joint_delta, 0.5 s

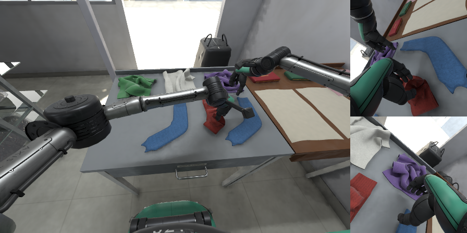R joints 84 63 -80 87 67 -53 29, 622 -353 883, -1 0 -100, 100 1 -1, 63, tips 15 8 124, 21 86 125, 4 86 125, -12 86 122, -28 88 109. L joints 80 -3 -86 79 48 -58 37, 470 -239 857, 3 -4 -100, -64 77 -5, 24, tips 15 -27 124, 21 -66 125, 4 -66 125, -13 -67 122, -27 -69 109. Torso joints 222. Base. Head -5 42. Camera 147 -7 1267, 63 -6 -77, -9 -100 1

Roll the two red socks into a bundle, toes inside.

R500500500501500500500500t500500500i500501500m500501500r500500500l500500500 L526550525591519450520521t500510500i500489500m500489500r500489500l500489500 E500501
